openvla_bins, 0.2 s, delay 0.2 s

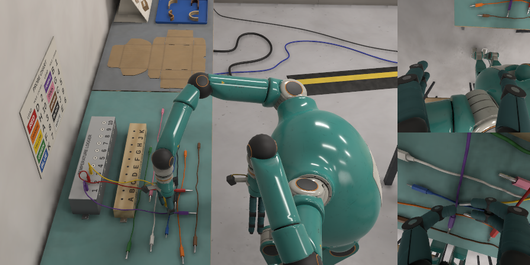R -114 271 1790, 3 78 63, -34 -58 74, 23, tips 0 -21 130, 12 19 131, -12 20 131. L 157 209 1382, 0 72 69, 4 -69 72, 126, tips 0 75 145, 12 -74 147, -12 -74 147. Base. Camera 1449, 0 -73 -69

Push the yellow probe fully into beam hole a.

115 132 125 128 128 128 47 128 128 127 128 128 128 128 128 128 128 128 128 128 128 128 255 128 128 128 128 128 128 128 128 128 128 128 128
